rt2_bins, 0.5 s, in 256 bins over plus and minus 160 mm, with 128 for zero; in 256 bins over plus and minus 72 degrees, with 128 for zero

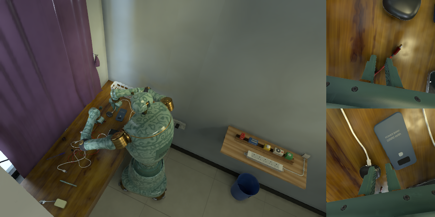R 492 -31 335, -2 8 -100, -97 -24 -1, 22. L 504 131 271, 6 -23 -97, -97 -25 1, 20. Base. Camera -570 743 2120, 35 -50 -80, -71 -69 12

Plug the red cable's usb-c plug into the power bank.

0 128 128 128 128 128 128 205 130 129 128 128 128 128 209 128 128 128
